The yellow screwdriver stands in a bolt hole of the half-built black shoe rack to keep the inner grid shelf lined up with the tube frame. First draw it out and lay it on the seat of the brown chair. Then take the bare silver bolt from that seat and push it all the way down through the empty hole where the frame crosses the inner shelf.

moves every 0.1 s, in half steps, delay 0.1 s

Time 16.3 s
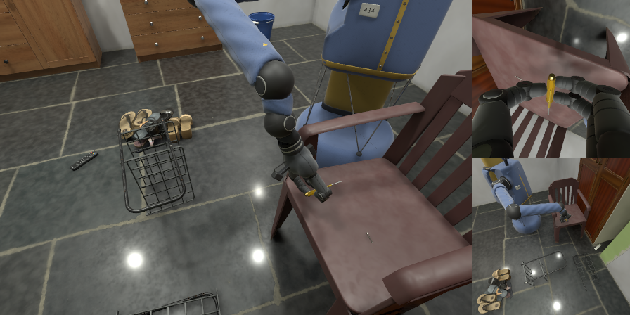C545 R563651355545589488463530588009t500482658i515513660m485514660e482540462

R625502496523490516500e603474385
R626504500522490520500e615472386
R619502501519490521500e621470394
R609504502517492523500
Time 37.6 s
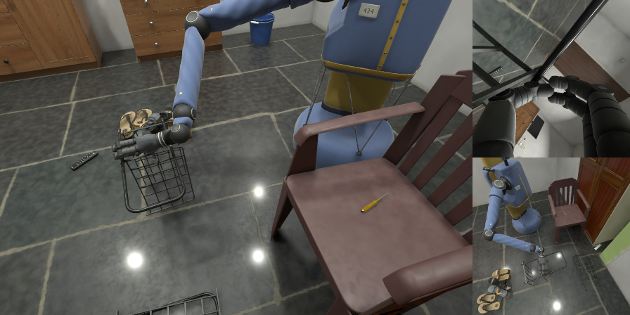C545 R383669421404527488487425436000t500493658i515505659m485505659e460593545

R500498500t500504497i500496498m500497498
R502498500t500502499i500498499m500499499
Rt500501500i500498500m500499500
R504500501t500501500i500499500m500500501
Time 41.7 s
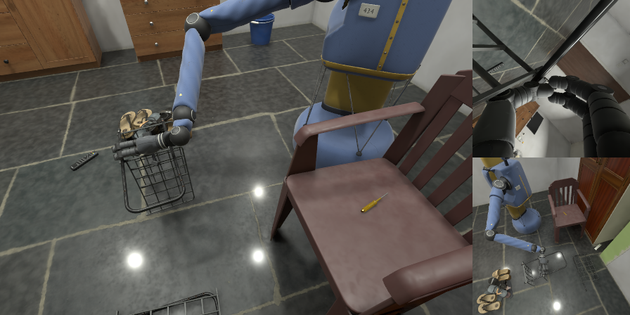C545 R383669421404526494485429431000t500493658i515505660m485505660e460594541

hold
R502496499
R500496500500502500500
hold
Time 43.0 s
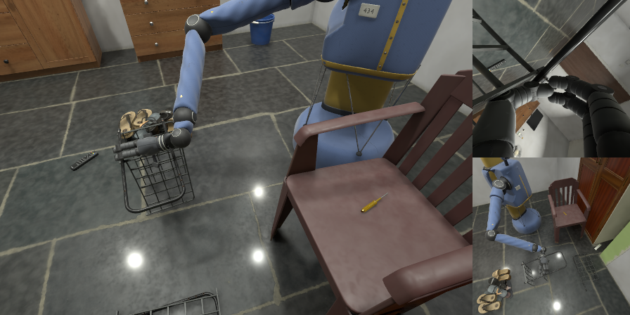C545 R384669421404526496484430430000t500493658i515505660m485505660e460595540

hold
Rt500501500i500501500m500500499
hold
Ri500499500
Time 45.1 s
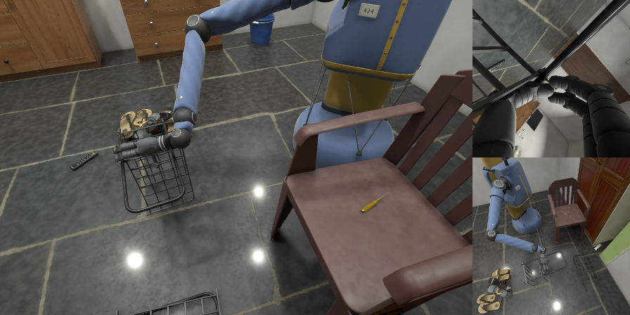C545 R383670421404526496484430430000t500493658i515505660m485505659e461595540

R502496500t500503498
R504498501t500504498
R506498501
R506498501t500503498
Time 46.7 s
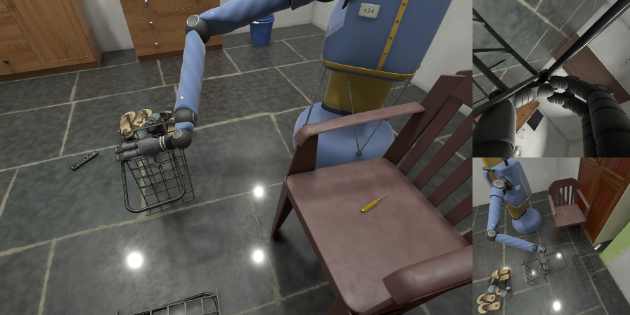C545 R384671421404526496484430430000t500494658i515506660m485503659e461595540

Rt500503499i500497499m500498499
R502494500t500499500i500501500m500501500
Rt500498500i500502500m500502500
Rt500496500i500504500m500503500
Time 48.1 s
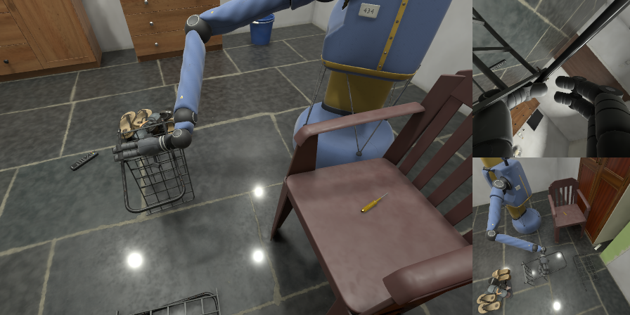C545 R384670421404526496484430430011t500482658i515516660m485516660e460595540

R502490500t500501500
Rt500501500
hold
hold
R502490500503500497500
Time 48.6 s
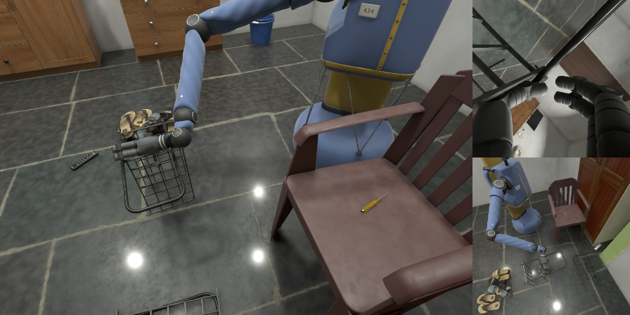C545 R384669421404526496484430430011t500482659i515516660m485516660e460595540

R501486502506500493500
R499486504509500488500
R499492504514500485500
R499494504517500480500
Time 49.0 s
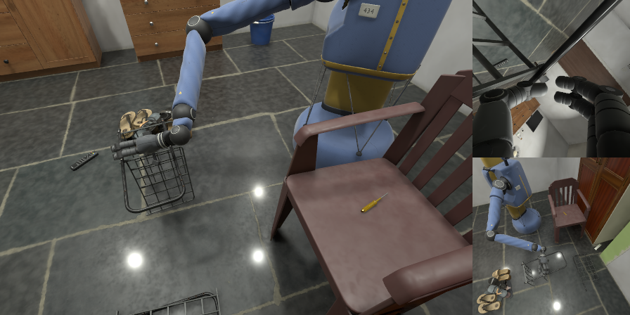C545 R384668422406533497480435427011t500482659i515516660m485516660e462601545

R499494504520500478500
R496494507520500476500e532574496
R496494507520500476500
R496492507520502476500
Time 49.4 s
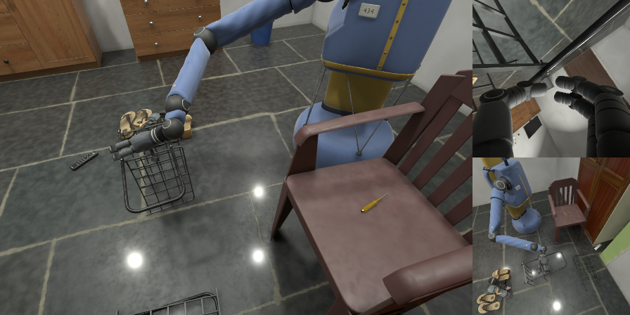C545 R384668423412548503471451418011t500482659i515516660m485516660e468615546

R497494505520502476500
R497494505520502478500
R499496504517502482500
R500496502511502488500
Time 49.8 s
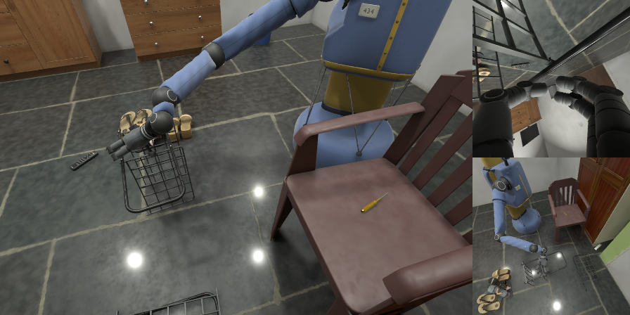C545 R383669425422561511463469412011t500482659i515516660m485516660e476629537

R500498500508500492500
R500500500
hold
R502494500
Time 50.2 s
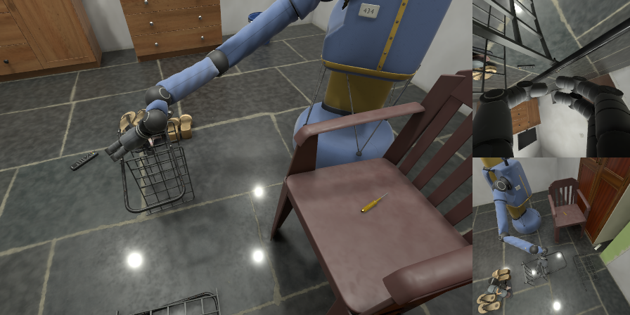C545 R383670425425565514462475411011t500482659i515516660m485516660e478631534

hold
hold
R502496500
hold
R500500500
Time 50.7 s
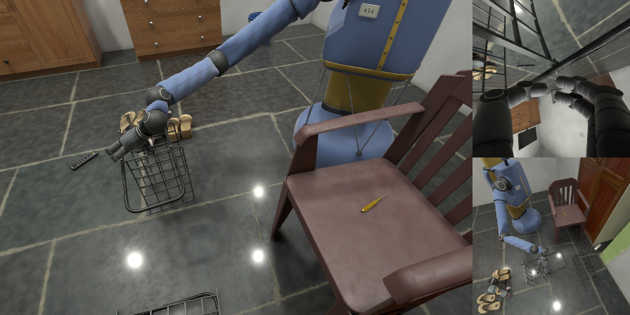C545 R383670425425565514462475411011t500482659i515516660m485516660e478631534

R500502500
R502504500
R502502500
R502504500
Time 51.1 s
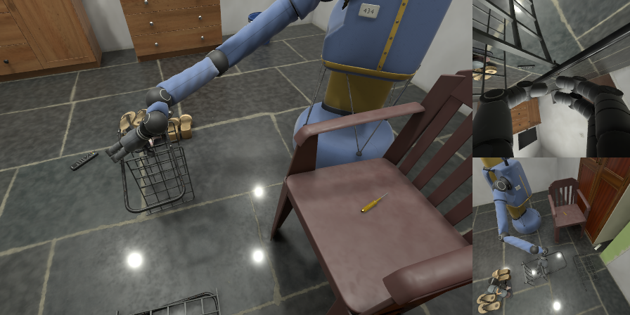C545 R383671425425565514462475411011t500482659i515516660m485516660e478631534

R500502500
R502496500
hold
hold
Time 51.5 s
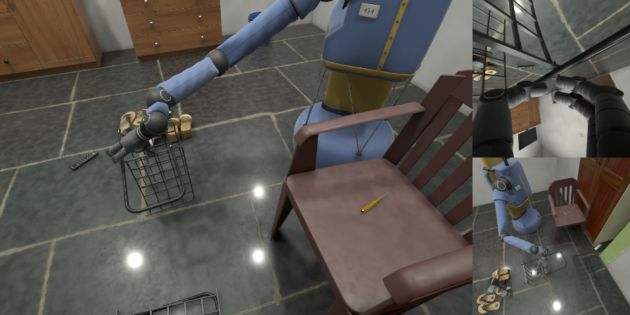C545 R383671425425565514462475411011t500482659i515516660m485516660e478631534

hold
hold
hold
R504480501497498497500t500498500i500501501m500502500
R510460502495494495500t500490500i500511500m500510500
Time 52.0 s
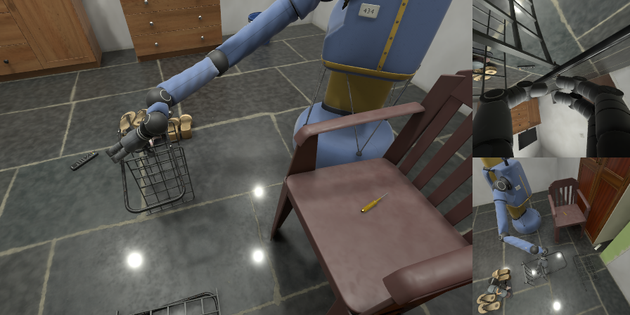C545 R383670425426565513462474411012t500482659i515517660m485516660e479632534

R516440502492492492500t500482500i500519500m500518500
R524430502488490489500t500481506i500520506m500520506
R532422504487488486500t500487505i500513506
R538418503487488486500
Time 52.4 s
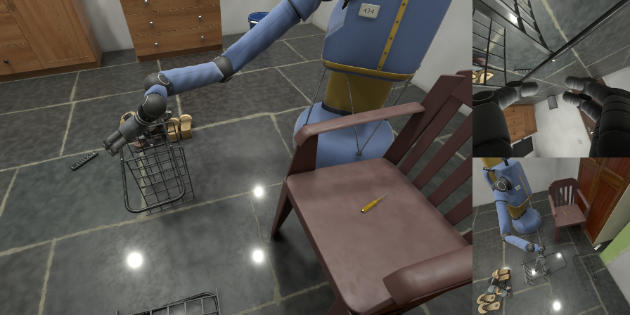C545 R388657425431572501467470410052t500462663i515537665m485537665e487643531

R536424505488490489500m500502501
R530436503490492491500
R524450502493494494500
R518464500497496495500
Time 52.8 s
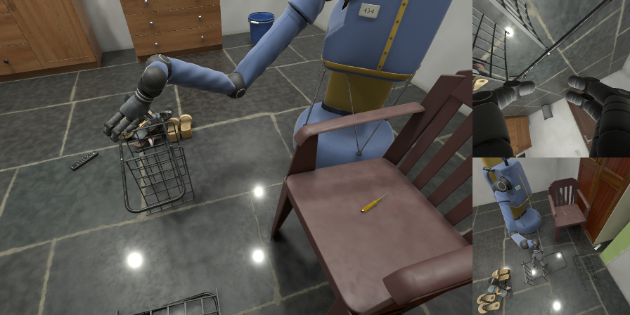C545 R394645426437577490471465411055t500460664i515538666m485538666e501654516

R510478500
R504490499
hold
hold
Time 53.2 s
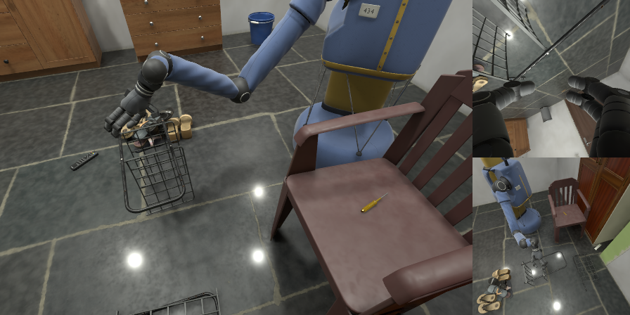C545 R395642426438577489472465411055t500460664i515538666m485538666e503655512

R502496500
hold
hold
hold
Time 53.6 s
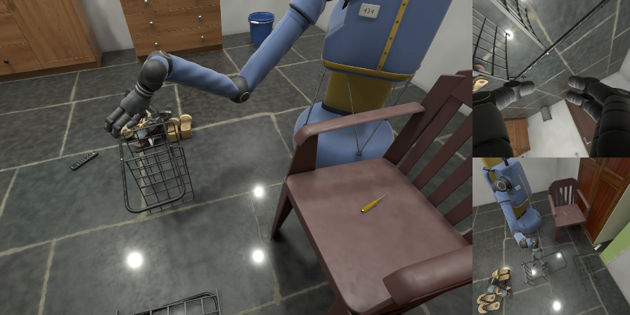C545 R395642426437577489472465411055t500460664i515538666m485538666e503655512

hold
hold
hold
hold
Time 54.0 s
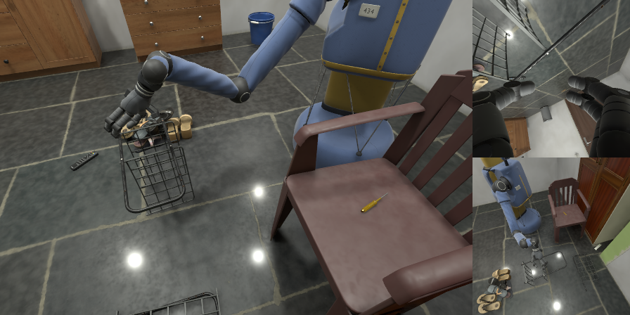C545 R395642426437577490472465411055t500460664i515538666m485538666e503655512

done
